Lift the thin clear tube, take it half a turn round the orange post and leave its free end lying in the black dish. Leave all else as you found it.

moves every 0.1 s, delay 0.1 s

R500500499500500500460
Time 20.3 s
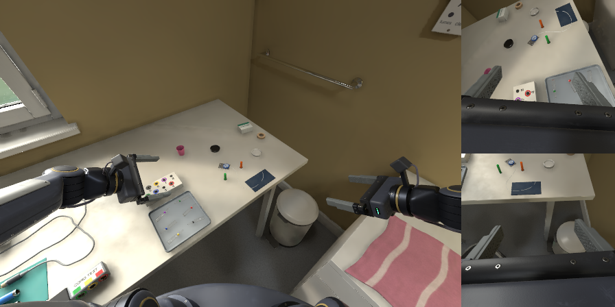C544 R574616330453563562577496563110e569539236 L443615342559556558541541418110e420539244

R497500503500499501460 L500500499
R494502508499499501460
R487505516497498502500
R479508526496496504460
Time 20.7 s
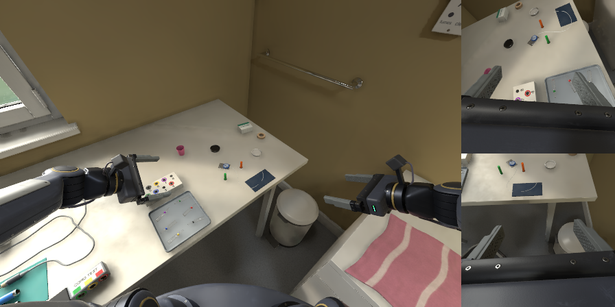C544 R573617333451563561577497564100e570539238 L443615342559556558541541418110e420539244

R474512532495496504460
R472514535494497503460
R471515536494498502460
R471516536494499501466
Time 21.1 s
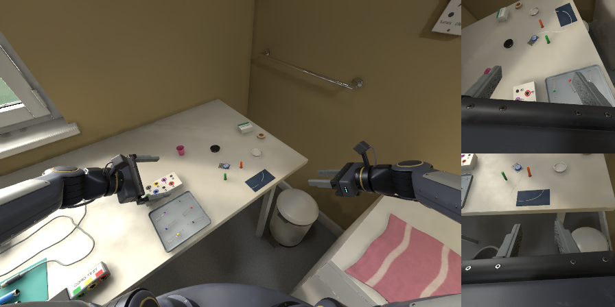C544 R561622347445565552573507568043e577540252 L443615342559556558541541418110e420539244

R471517535494500500500
R472518535494500498500
R473520534495501497500
R473521533496502496500
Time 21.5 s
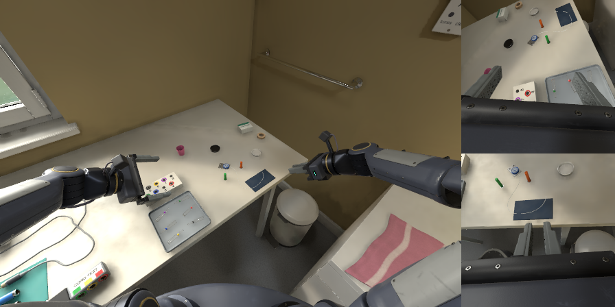C544 R547632365445571545573513568016e579545275 L443615342559556558541541418110e420539244

R473522532496502494500
R474523532496503493500
R476526531497503492500
R477528528498503490500
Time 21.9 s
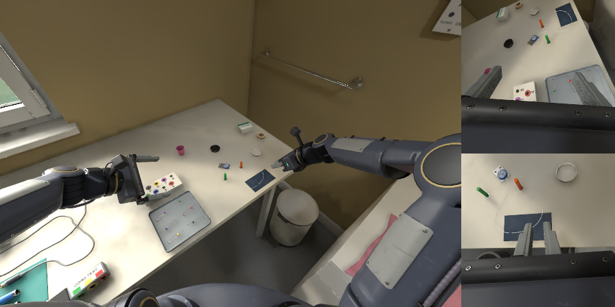C544 R536643379454579542576510564016e571550292 L443615342559556558541541418110e421539244

R480528524499503490500
R485525519499503491500
R491520512499502493500 L500499499
R495512506500501496500
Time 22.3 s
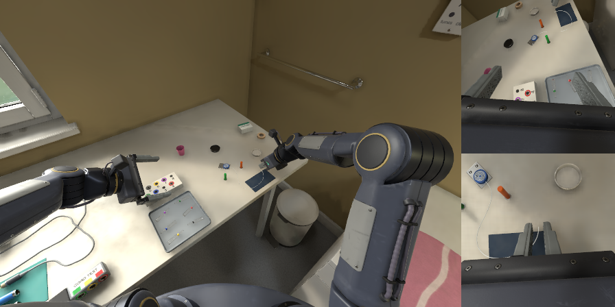C544 R529653387465584541579502562016e561554302 L443615342559556558541541418110e421539244

R498506503500501498500
hold
R500500499
hold
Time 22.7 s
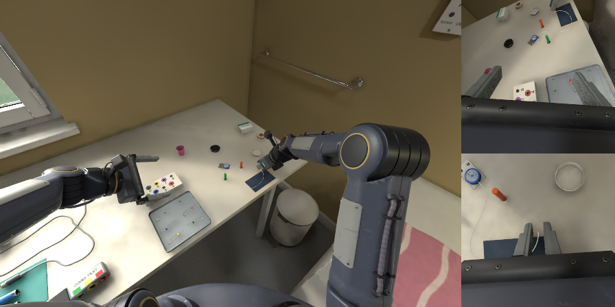C544 R528656389468586541579500561016e556556305 L443615342559556558541541418110e421539244

hold
hold
hold
R501499499
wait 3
R500504499
R500509498
R500512498
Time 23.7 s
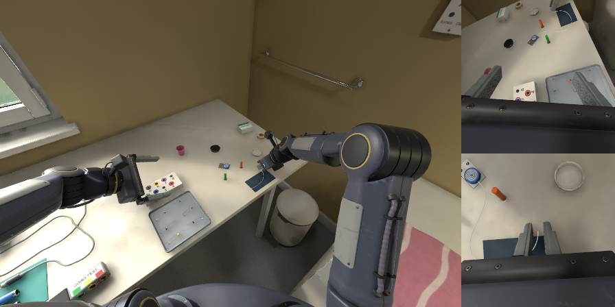C544 R528656389468585541579500561016e557556305 L443615342559556558541541418110e421539244

R500510499
hold
R500502499
hold
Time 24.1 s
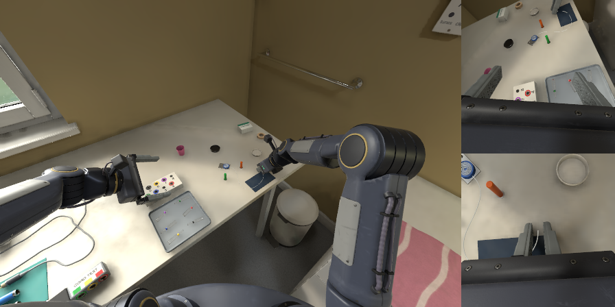C544 R528660389468585541579500561016e557558307 L443615342559556558541541418110e421539244

hold
R500502499500500500484
hold
hold
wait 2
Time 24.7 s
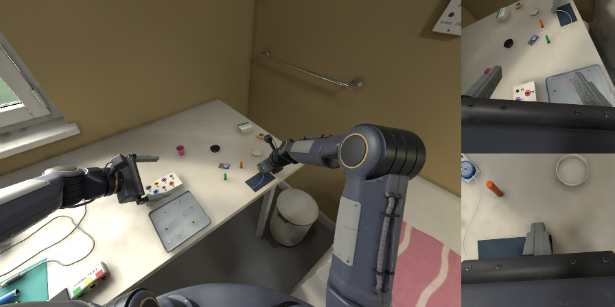C544 R528660389468585542579500561000e557558307 L443615342559556558541541418110e421539244

hold
R500499499
R500492499
R500485500
R500482500
R500487499
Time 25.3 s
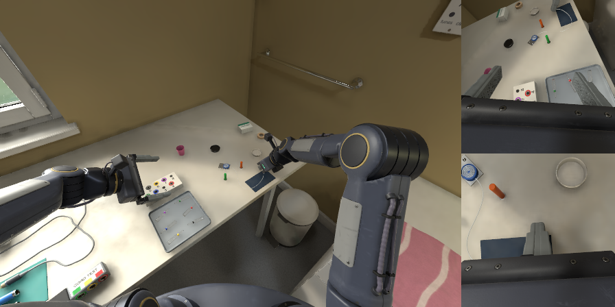C544 R528657388468585541579500561000e557556305 L443615342559556558541541418110e421539244

hold
R500498499
hold
hold
R498499502500499500500
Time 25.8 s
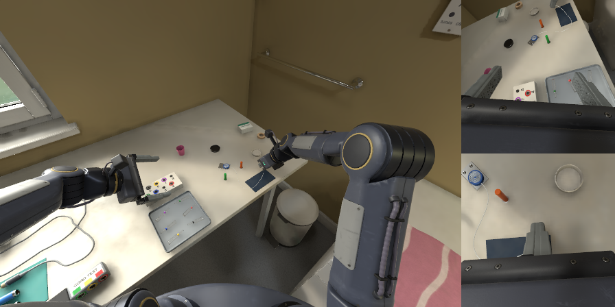C544 R528654388468585541579500561000e556555304 L443615342559556558541541418110e421539244

R494498507501497499500
R487496513503494499500
R481494518504492499500
R475492523504489499500
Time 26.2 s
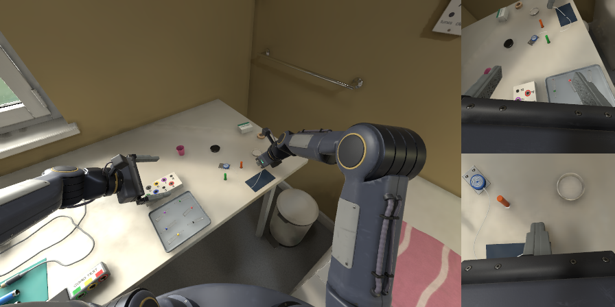C544 R525653392467585541576498565000e555556306 L443615342559556558541541418110e421539244

R469491527505487499500
R467492527506487499500
R466492526506486498500
R465492525506486498500
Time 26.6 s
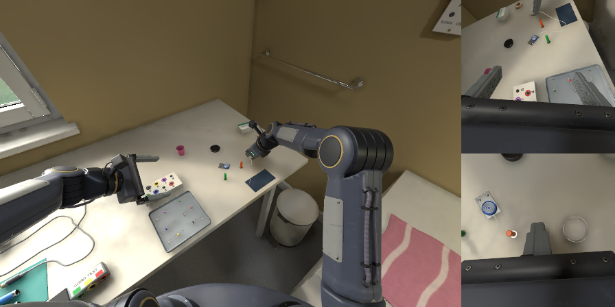C544 R512650403461583541564492577000e550562312 L443615342559556558541541418110e421539244

R464492524506487499500
R463493522506487499500
R462494521506486499500
R466496517505488499500
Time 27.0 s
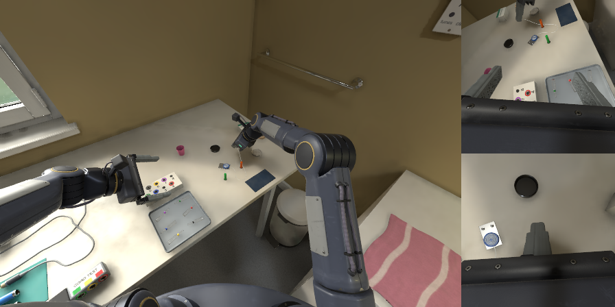C544 R496647414455581539546484587000e542573320 L443615342559556558541541418110e421539244

R468496514505489499500
R474497511504491499500
R480498508503493500500
R487499504503496500500
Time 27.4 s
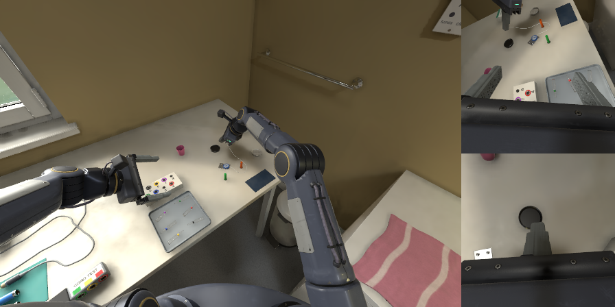C544 R481646421450579535529477593000e533587327 L443615342559556558541541418110e421539244

R492499502502498500500
R496499501 L501499499
hold
hold
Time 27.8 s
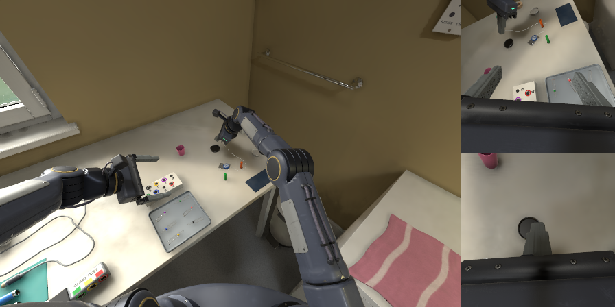C544 R478646422449578536526475593000e532589327 L443615342559556558541541418110e421539244

R501498498
hold
hold
R493500504500499500500
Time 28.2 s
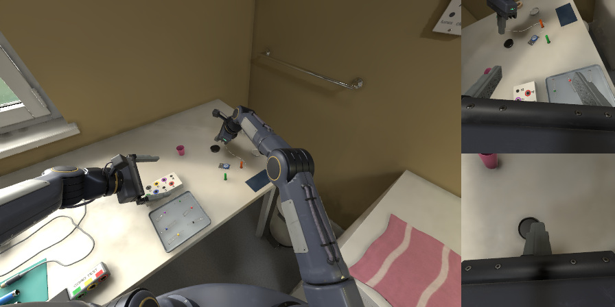C544 R478646422449578536526475593000e532589327 L443615342559556558541541418110e421539244

R487501507
R485508506
R487514505
R494520501
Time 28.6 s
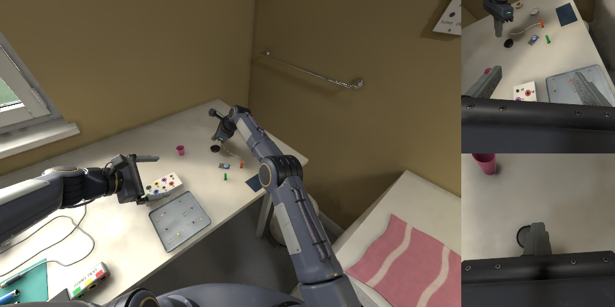C544 R473647424449578535525475593000e527599329 L443615342559556558541540418110e421539244

R502521497
R504514496
R502509497
R501504498
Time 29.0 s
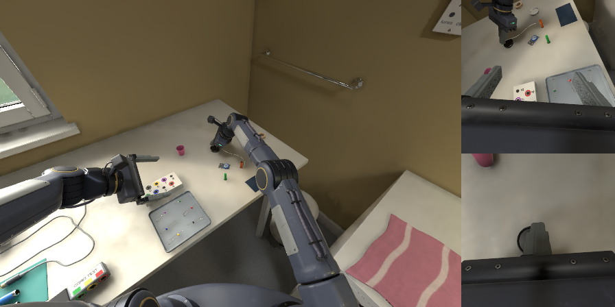C544 R472656425449578535525475593000e526602330 L443615342559556558541541418110e421539244

hold
hold
R501499499
hold
R501499499500500500512
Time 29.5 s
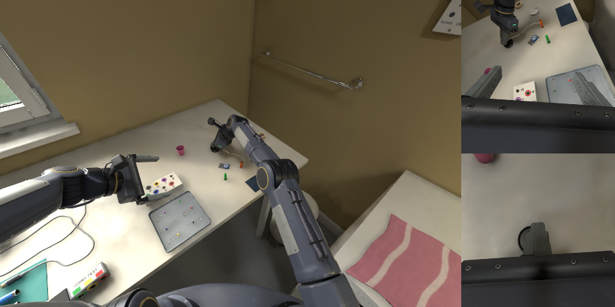C544 R472657424449578535525475593000e527601330 L443615342559556558541540418110e421539244

hold
hold
hold
hold
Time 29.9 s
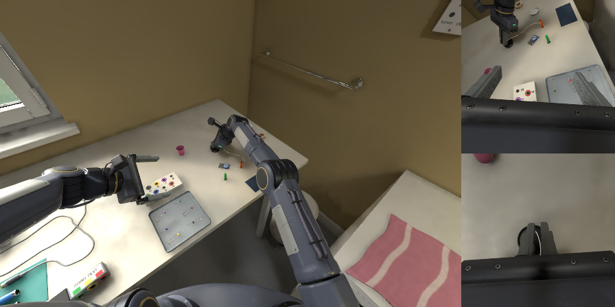C544 R472657424449578535525475593012e527602330 L443615342559556558541540418110e421539244

hold
R501494498500500500504
R503484497
R508472494501500500540
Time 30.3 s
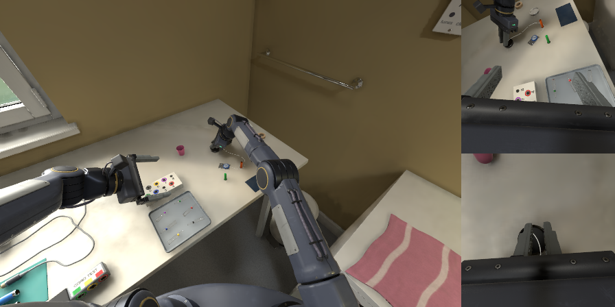C544 R472655424449579535525475593016e527599329 L443615342559556558541540418110e421539244

R515462489500500500540
R519458486500500501540
R520462485
R515474489
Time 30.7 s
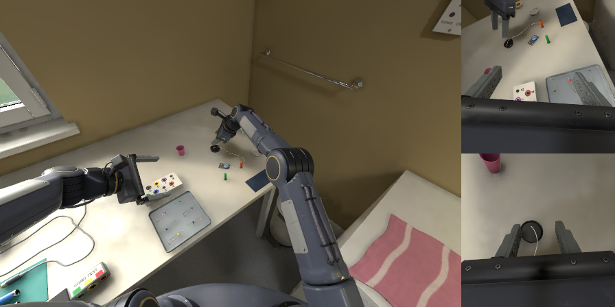C544 R478640420448578536526474593066e534582324 L443615342559556558541541418110e421539244

R508487494
hold
hold
hold
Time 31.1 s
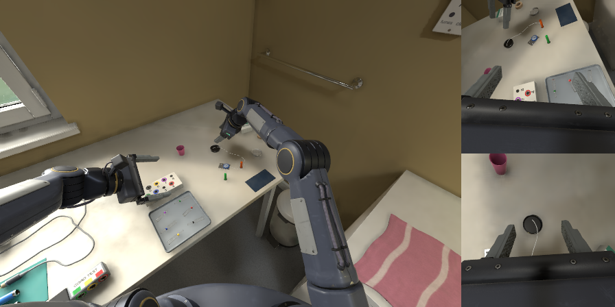C544 R481635418448578535526475593070e536579323 L443615342559556558541540418110e421539244

hold
hold
hold
hold
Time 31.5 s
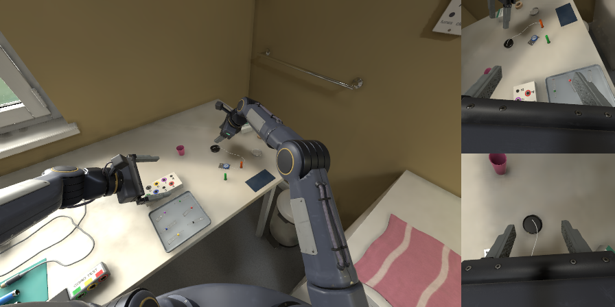C544 R481635418448578535526475593070e536579323 L443615342559556558541540418110e421539244

hold
hold
hold
hold
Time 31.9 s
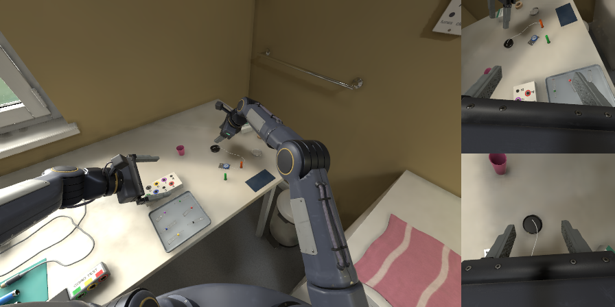C544 R481635418448578535526475593070e536579323 L443615342559556558541540418110e421539244

done
